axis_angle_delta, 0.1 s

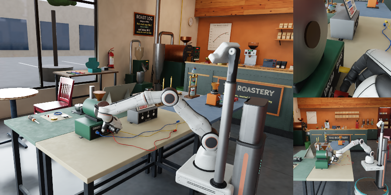R 765 147 43, 53 -9 -85, -17 -99 0, 0, tips 25 51 155, 26 81 156, 9 64 89, -14 61 80, -31 59 73. Base. Camera -329 1309 691, 53 -81 -24, -83 -56 4

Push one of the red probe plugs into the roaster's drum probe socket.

position: 0.1 0.0 0.0; rotation: 0.05 -0.88 0.47 0.1; gripper: 0.0; thumb: 0.1 0.8 -0.3; index: 0.2 -0.9 -0.4; middle: 0.0 -0.1 0.0; ring: 0.0 0.0 0.0; little: 0.1 0.0 -0.1
base: 0.0 0.0 0.0
